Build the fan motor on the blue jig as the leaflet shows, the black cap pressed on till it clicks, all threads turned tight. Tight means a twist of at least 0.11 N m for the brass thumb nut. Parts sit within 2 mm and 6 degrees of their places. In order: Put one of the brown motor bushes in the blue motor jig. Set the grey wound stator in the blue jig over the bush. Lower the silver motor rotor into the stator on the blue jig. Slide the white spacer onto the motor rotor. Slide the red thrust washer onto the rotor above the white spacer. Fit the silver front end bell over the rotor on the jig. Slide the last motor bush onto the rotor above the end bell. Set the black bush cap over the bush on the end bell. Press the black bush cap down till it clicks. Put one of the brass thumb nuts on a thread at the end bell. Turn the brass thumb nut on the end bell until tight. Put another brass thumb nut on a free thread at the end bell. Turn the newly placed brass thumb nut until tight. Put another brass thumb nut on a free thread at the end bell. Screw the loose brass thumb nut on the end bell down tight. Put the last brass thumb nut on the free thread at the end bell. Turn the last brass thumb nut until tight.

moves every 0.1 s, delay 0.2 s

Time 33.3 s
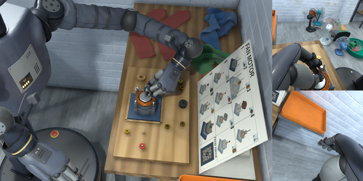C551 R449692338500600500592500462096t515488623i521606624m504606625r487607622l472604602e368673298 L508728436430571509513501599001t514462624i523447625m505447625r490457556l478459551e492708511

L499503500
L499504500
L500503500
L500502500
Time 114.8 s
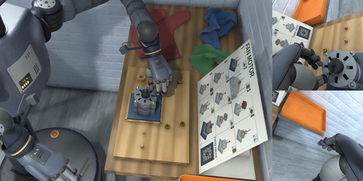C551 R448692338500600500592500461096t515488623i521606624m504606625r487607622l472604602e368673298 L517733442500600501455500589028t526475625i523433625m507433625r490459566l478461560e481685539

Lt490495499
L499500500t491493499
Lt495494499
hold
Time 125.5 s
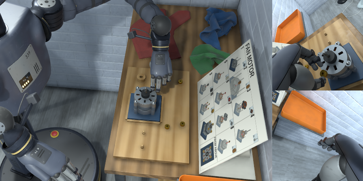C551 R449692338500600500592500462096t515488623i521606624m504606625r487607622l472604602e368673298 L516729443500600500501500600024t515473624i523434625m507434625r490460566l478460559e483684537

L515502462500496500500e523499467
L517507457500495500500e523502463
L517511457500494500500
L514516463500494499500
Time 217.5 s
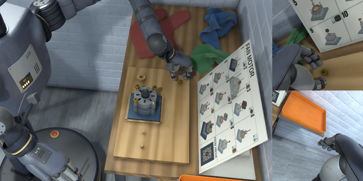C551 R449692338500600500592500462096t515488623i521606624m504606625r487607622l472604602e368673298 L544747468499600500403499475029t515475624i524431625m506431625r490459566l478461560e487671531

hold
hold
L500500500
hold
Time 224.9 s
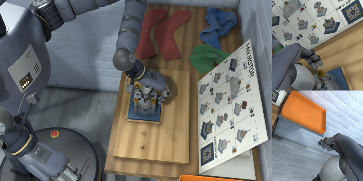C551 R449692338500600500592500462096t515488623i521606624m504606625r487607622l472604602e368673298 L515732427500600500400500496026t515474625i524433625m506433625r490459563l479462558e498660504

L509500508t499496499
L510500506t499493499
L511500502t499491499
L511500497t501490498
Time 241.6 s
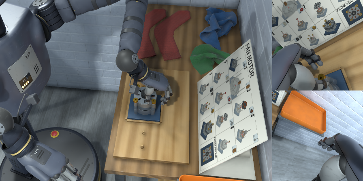C551 R448692337500600500592500461096t515488623i521606624m504606625r487607622l472604602e368673298 L517733428500600500400500496033t518480626i524433625m506433625r490459566l479461559e498661504

L510499502t498495499
L509499497t500495499
L506500494t504496500
L504500491t506496500
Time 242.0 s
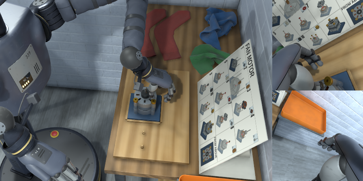C551 R449692338500600500592500462096t515488623i521606624m504606625r487607622l472604602e368673298 L521733430500600500400500496030t510478624i524433625m506433625r490459566l479461559e497661507

L501500490t508497500
L497500489t509498500
L493500490t510501501
L490500492500500500500t509504502
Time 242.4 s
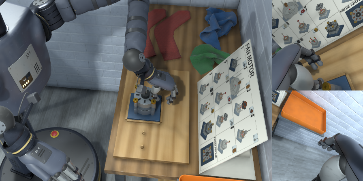C551 R449692338500600500592500462096t515488623i521606624m504606625r487607622l472604602e368673298 L522733427500600500400500497022t511469623i524433625m506433625r490459566l479461559e498662504

L489501498t505505502
L490501503t501505501
L493500507t497503500e498497505
L496500509t495502500e497496508
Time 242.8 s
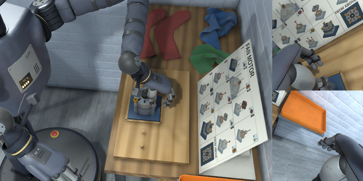C551 R449692337500600500592500461096t515488623i521606624m504606625r487607622l472604602e368673298 L519733425500600500400500497025t520472625i524433625m506433625r490459566l479461559e498662502

L499500511t493503500
L502500512t491503500
L505501512t489503500
L508501511t488501500
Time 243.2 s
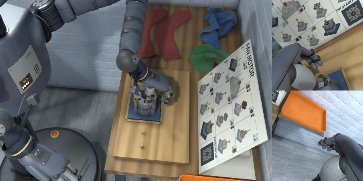C551 R448692337500600500592500461096t515488623i521606624m504606625r487607622l472604602e368673298 L518732427500600500400500497028t526475625i524433625m506433625r490459566l479461559e497661505

L510501509t485498500
L511501506t482494499
R501499503 L510501502t480490498
L508501499t479486497
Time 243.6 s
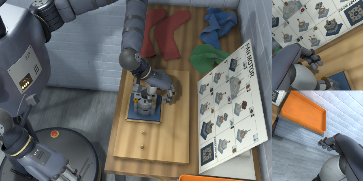C551 R448692337500600500592500461096t515488623i521606624m504606625r487607622l472604602e368673298 L520732428500600499400500497037t528485625i524433625m506433625r490459566l479461559e497661506

L505501497t479482496
L502501497t480479495
R501500501 L500501498t482477494
L498501500t485477494
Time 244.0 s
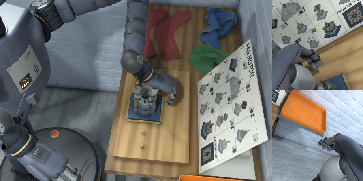C551 R448692337500600500592500462096t515488623i521606624m504606625r487607622l472604602e368673298 L521732425500600500400500496037t517485625i524433625m506433625r490459566l479461559e498661503

L496500504t488477494
L496500508t490479494
L496500511t491482495
L495500513t491485495e497495508
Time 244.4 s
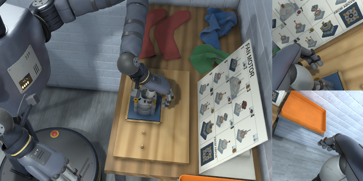C551 R448692337500600500592500462096t515488623i521606624m504606625r487607622l472604602e368673298 L518733424500600500400500497026t511474624i524433625m506433625r490459566l479461559e498662501

L496500512t491488496e498497508
L496500510t490492496e499499506
L497500508t488496497
Lt490497497
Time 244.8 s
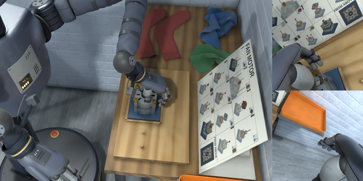C551 R448692337500600500592500461096t515488623i521606624m504606625r487607622l472604602e368673298 L514733426500600500400500497018t513465623i524433625m506433625r490459566l479461559e498661503

L501500503t496499499
Lt503504501
R499500499 L500499498t509509504
Lt510510504
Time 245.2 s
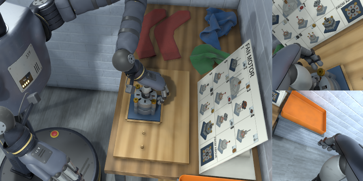C551 R449692338500600500592500462096t515488623i521606624m504606625r487607622l472604602e368673298 L514733428500600500400500496016t504464621i524433625m506433625r490459566l479461559e498661504

Lt508504502i500504500m500504500
L500498500t504496499i499503499m500503499
L499495500t503488497i499506499m500505498r500500498l500499498
R500500500 L499496500t501498500i500501500m500501500r500501500l500499500
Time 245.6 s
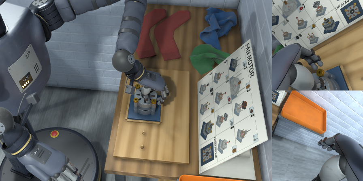C551 R449692338500600500592500462096t515488623i521606624m504606625r487607622l472604602e368673298 L514732427500600500400500497020t514470624i524435625m506435625r490459566l479461559e498660503

Lt501496499i500503499m500503499r500500499l500499499
Lt501493498i499505499m500505499r500500497l501499498
Lt502483494i499509497m500509496r500500497
Lt503477490i498511496m500511495r500500497l501499498
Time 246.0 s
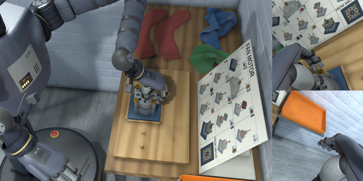C551 R448692338500600500592500461096t515488623i521606624m504606625r487607622l472604602e368673298 L514731427500600500400500497012t515465623i524438624m506438624r490460565l478460558e498660503

Lt502479490i499510496m500511495r500500497l500500498
Li499508497l500500498
Lr500500497l500500498
Lr500499497l500499498
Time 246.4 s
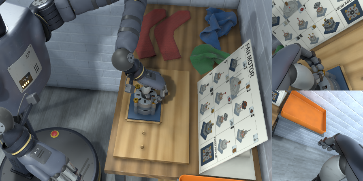C551 R448692338500600500592500462096t515488623i521606624m504606625r487607622l472604602e368673298 L514731427500600500400500497002t516459621i523444623m506440624r490460560l479460555e498660504

Ll500499498
Lr500499498l500499498
L500501500
hold
Lr499499499l500500499
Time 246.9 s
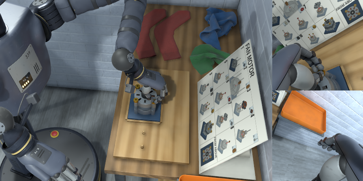C551 R448692338500600500592500462096t515488623i521606624m504606625r487607622l472604602e368673298 L514731427500600500400500497002t516459621i523445623m507440624r490458556l478458551e498660504

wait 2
L500503500
L500506500500501500500
L500508500500505500500
L501509500500511501500
L501510500500523501500
L501510500500534501500e490504530
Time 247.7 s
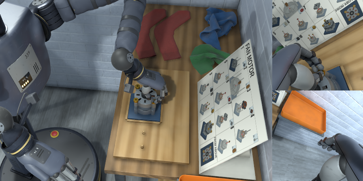C551 R448692338500600500592500462096t515488623i521606624m504606625r487607622l472604602e368673298 L514731427501600500400501502002t516459621i523445623m507440624r490458556l478458551e497661506

L500510500501540501500
L501510500501541501500
L501510499500540501500
L500510499500537500500e492504517
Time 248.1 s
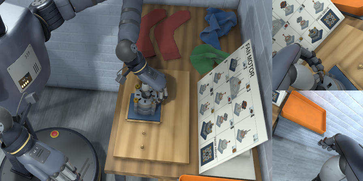C551 R448692338500600500592500462096t515488623i521606624m504606625r487607622l472604602e368673298 L514731427501600500413501549002t517459621i523445623m506440623r490458556l478458551e492662519

L500509499500524500500e496500507
L500509498
L500509498500503501500
hold
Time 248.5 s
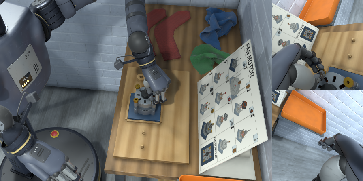C551 R448692338500600500592500462096t515488623i521606624m504606625r487607622l472604602e368673298 L514731428501600500440501580002t520460621i523444623m506442623r490458556l478458551e490661524

hold
L499503498
L499498499500498500500t498480491r500499500
L499497498500482500500t497487495i499504498m500505497r500500501l500501501e504507496
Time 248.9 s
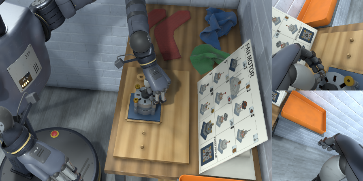C551 R448692338500600500592500462096t515488623i521606624m504606625r487607622l472604602e368673298 L514731428500600500441500581002t520460621i523444623m506442623r490458556l478458551e490661524

L498497498500465500500t496500500i500497501m500499500r500501503l501501503
L499497498500457500500t496510502i500492502m500495501r500502508l501502507
L500498498500455499500t498513503i501491503m500495502r500501505l501501505
L500500498500456499500i501494502m500495502e515494460
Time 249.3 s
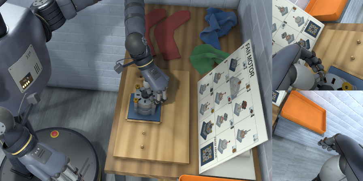C551 R449692338500600500592500461096t515488623i521606624m504606625r487607622l472604602e368673298 L514731427499600500417499556002t517458621i523443623m506440624r490458558l478459553e493663519

L501500499500461499500t499505501r500500502l500500502
L501500500500476500500t500501500
Lr500500502
L499500501r500500502l500500501
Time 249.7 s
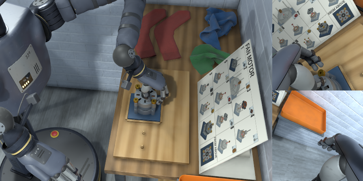C551 R449692337500600500592500461096t515488623i521606624m504606625r487607622l472604602e368673298 L514731427500600499400500500021t515471624i524435626m506435626r490459563l478460558e498662505

hold
hold
hold
L501501500501500500500t500499501i500501500m500501500
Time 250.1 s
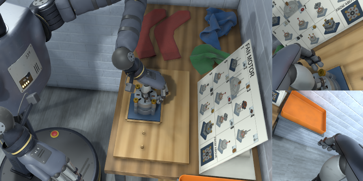C551 R449692338500600500592500462096t515488623i521606624m504606625r487607622l472604602e368673298 L514731427500600499400500497021t515471624i524435626m506435626r490459566l478460559e498662505

L501502500
Lt500499500
L500502500
Lt500494500i500506500m500505500
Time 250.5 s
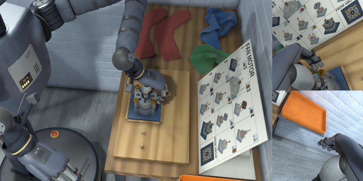C551 R449692338500600500592500462096t515488623i521606624m504606625r487607622l472604602e368673298 L514731427500600500400500497019t515470625i524436626m506436626r490459566l478460559e498662504

Lt500495500i500507500m500506500
Lt500495500i500507500m500506500
Lt500500499i499507499m500501499
Lt500493498i499504498m500504498
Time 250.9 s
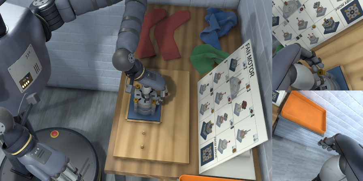C551 R449692338500600500592500462096t515488623i521606624m504606625r487607622l472604602e368673298 L514732427500600500400500497012t515467625i524441626m506440626r490459566l478460559e498662504

Lt502480493i498509496m499510495r500500498l501500499
Lt502475491i498510496m499512495r500500497l501500497
Lt502483495i498507498m500508497
L500502501t501490497r500500497
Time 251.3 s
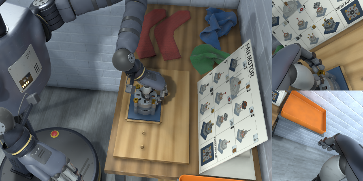C551 R449692338500600500592500462096t515488623i521606624m504606625r487607622l472604602e368673298 L514731427500600500400500497003t516462623i523446624m506442625r490459565l479460559e498662504

Lt501489496i499504498r500500497l500500498
Lt501488495i499505498m499508496
Lt501487494m499509495r500499498l500499498
Lt501486494i498506497
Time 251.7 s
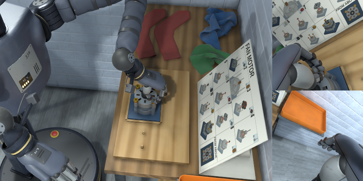C551 R448692338500600500592500462096t515488623i521606624m504606625r487607622l472604602e368673298 L514731427500600500400500497000t516460623i523447624m507442626r490460561l479460555e498662504

Lt501485493m500510495r500499498
Lt502483493i498507497l500500499
hold
Lt502481492i498508497m499511495r500499499
hold
Lt502479491i498509496m499512494l501499499
Lt503478490i498510496m500513494r500500499
hold
Lt503477488i498511495m500514493l500500499
L500503501t503475488r500499499
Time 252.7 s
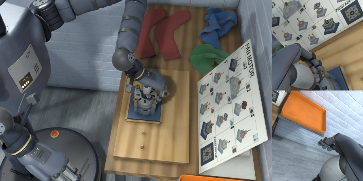C551 R448692338500600500592500462096t515488623i521606624m504606625r487607622l472604602e368673298 L514731427500600500400500497000t516460623i523448624m505442625r490458557l479459552e498662504

L500505501
L499507501501502500500t503474487i498512494m500514492
L499509501501507500500
L500511501501516501500e497503514
L500511502501528501500e493504525
L501510502500536501500e489505533
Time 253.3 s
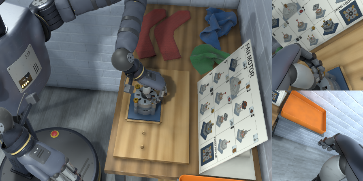C551 R448692338500600500592500462096t515488623i521606624m504606625r487607622l472604602e368673298 L514731427501600500400501504000t516459623i524449624m505442625r490457557l478459552e497662507

L501511501500540501500e487507534
L501511500501541501500e488507529
L501511500501540501500e490505523
L501510499500533501500
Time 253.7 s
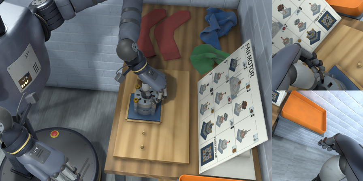C551 R448692338500600500592500462096t515488623i521606624m504606625r487607622l472604602e368673298 L514731427501600500416501554000t520459623i525448624m504443625r490457557l478459552e492663520

L501510498500518500500
hold
hold
hold
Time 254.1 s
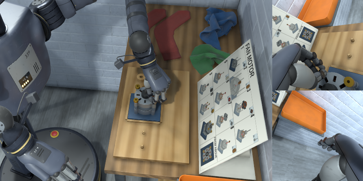C551 R448692338500600500592500462096t515488623i521606624m504606625r487607622l472604602e368673298 L514731427501600500440500580000t524459622i525447624m504446624r490457557l478459552e490663524

L500504499
L500499499500498501500t498477489i496512495m501511494r499500499l500499499
L499497499500483500500t496484493i497508496m501507495r500501501l500500501e503506496
L498496498500467499500t493500499i499498499m501498499r500502504l501503503
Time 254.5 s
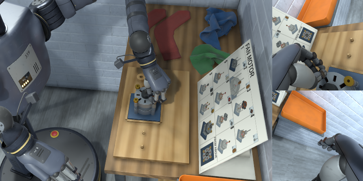C551 R448692338500600500592500461096t515488623i521606624m504606625r487607622l472604602e368673298 L514731428500600500440500580000t524459622i525447624m504445624r490457557l478459552e490663525

L499495498500467499500t492511502i499490501m501492501r500502505l501502505
L500493498500476499500t493513502i499489501m502492501r500501504l500501504
L500496499500487500500l500500503
L500499500500495500500t499505500r500500502
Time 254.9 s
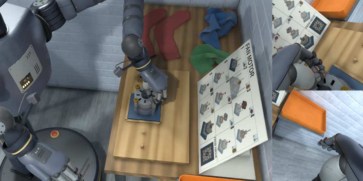C551 R448692338500600500592500461096t515488623i521606624m504606625r487607622l472604602e368673298 L514730427500600501414500551008t517463623i524441625m505440624r490459561l479461555e493664518

Lt500501500r500500502l500500502
Lr500500502
L500498500i500501500r500500502l500500502
L500490500r500500502
